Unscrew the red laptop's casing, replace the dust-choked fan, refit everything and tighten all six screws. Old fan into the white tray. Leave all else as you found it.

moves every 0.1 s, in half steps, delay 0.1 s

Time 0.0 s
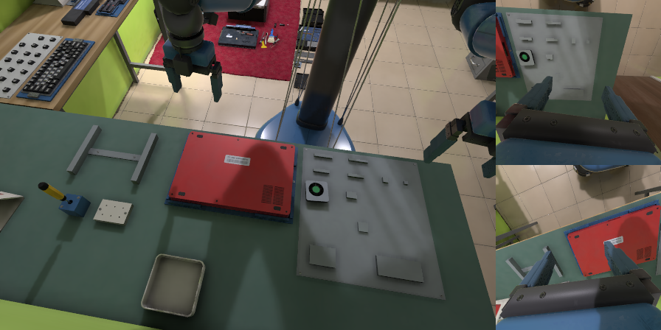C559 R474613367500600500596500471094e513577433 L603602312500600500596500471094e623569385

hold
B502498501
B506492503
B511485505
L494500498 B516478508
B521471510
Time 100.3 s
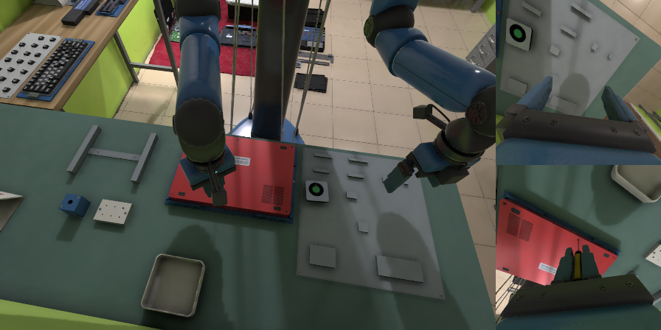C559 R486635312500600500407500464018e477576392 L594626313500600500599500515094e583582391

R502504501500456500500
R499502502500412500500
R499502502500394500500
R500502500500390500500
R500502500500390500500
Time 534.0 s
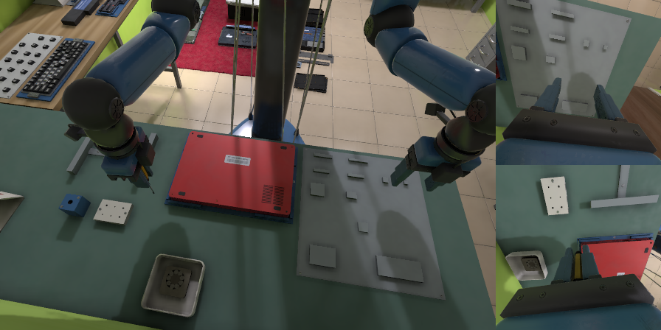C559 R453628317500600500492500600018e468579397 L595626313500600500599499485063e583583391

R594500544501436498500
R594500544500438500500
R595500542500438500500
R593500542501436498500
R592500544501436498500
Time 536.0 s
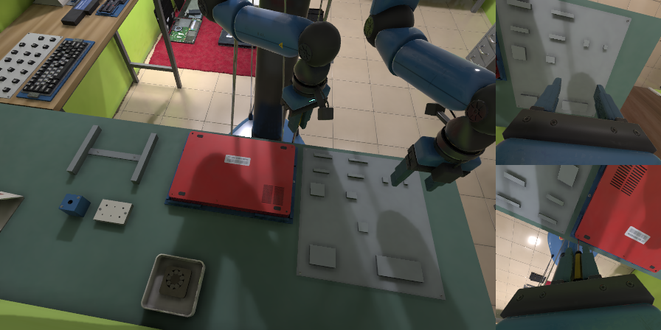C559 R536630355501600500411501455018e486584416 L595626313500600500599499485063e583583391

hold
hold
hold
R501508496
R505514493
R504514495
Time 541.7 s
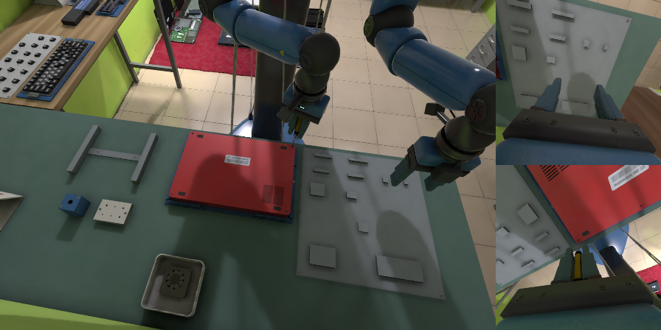C559 R537634354500600500417500556018e486583416 L595626313500600500599499485063e583583391

R502504501500610500500
R500504500501610498500
R500504500501610498500
R500504500500612500500
R500504500500612500500
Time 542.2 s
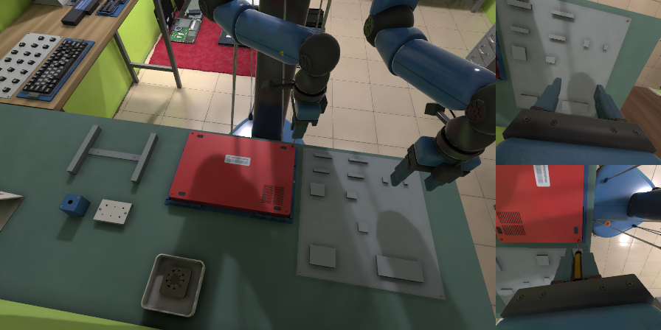C559 R537634354500600500507500600018e487583415 L595626313500600500599499485063e583583391

R500504500498610499500
R502504501498610499500
R500504500501610498500
R499504502501610498500
R499504502501610498500
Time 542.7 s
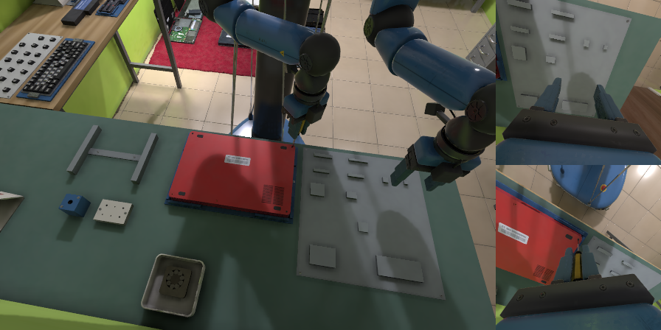C559 R537634354500600499594500534018e486583416 L595626313500600500599499485063e583583391

R499504502500610500500
R499504502500610500500
R501504503501612498500
R501504503501612498500
R499504502500610500500
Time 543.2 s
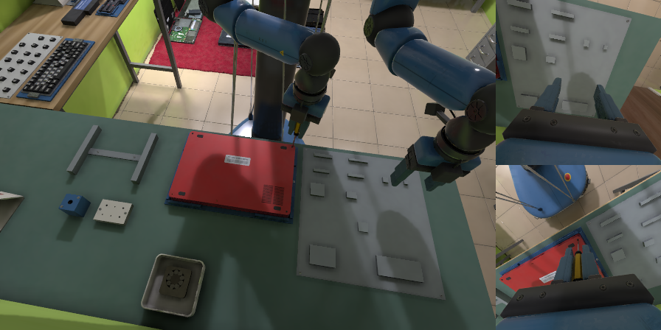C559 R537634354500600499577500436018e486583416 L595626313500600500599499485063e583583391

R499504502500610500500
R499504502501610498500
R499504502501610498500
R499504502501610498500
R502504501501612498500
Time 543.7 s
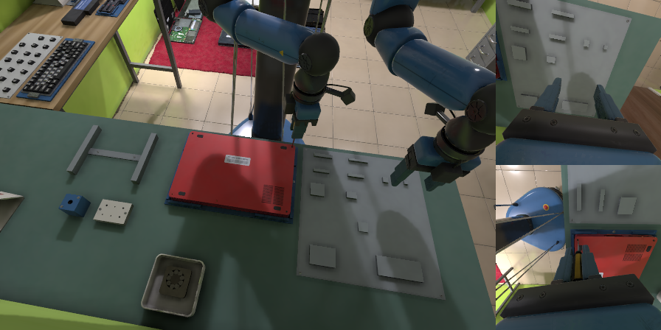C559 R537634354500600499484499401018e486583416 L595626313500600500599499485063e583583391

R502504501500604500500
R502504501500564500500
hold
hold
hold
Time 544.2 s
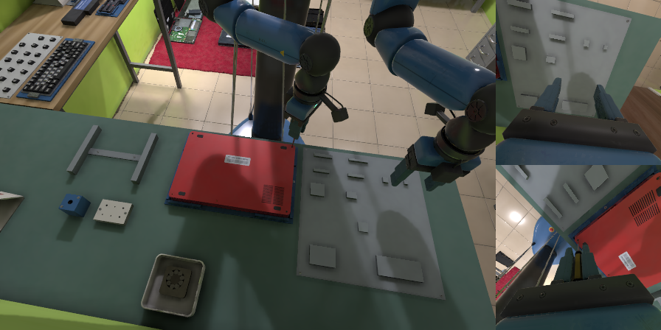C559 R537634354499600500439499421018e487583416 L595626313500600500599499485063e583583391

R499498502
R499492502501494498500
R500492500500454500500
R500494500500412500500
R500496500500396500500
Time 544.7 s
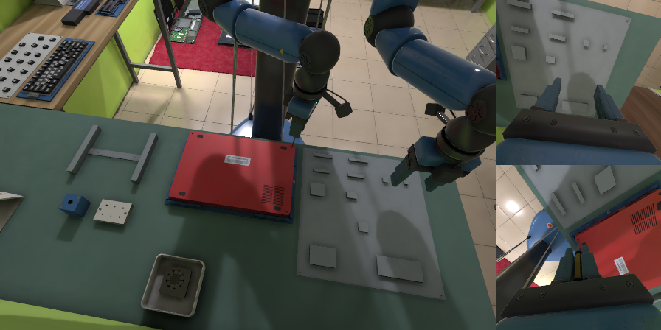C559 R537633354500600500460500408018e486584416 L595626313500600500599500485063e583583391

R500498500500392500500
R499498502500390500500
R499498502500392500500
R500498500500392500500
R500498500500390500500
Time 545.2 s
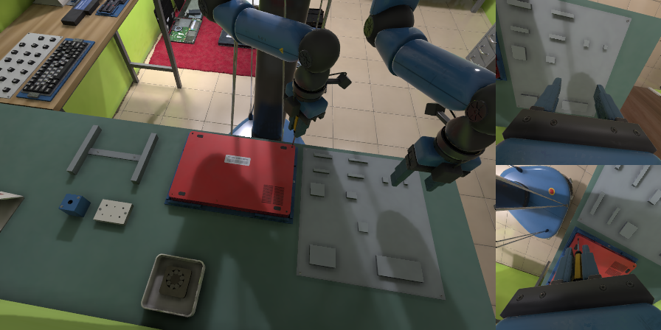C559 R537633354500600499566499425018e486584416 L595626313500600500599499485063e583583391

R500496500500390500500
R499498502499392502500
R499498502499392502500
R501498503502390501500
R500496500502390501500
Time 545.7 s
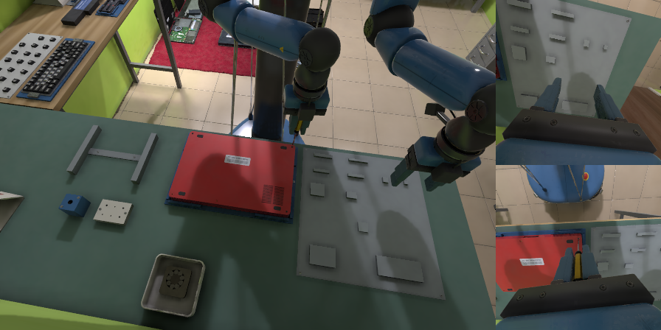C559 R537632355500600500598500520018e486583416 L595626313500600500599499485063e583583391

R500496500500392500500
R500498500500392500500
R499498502500390500500
R499498502500390500500
R499498502500390500500
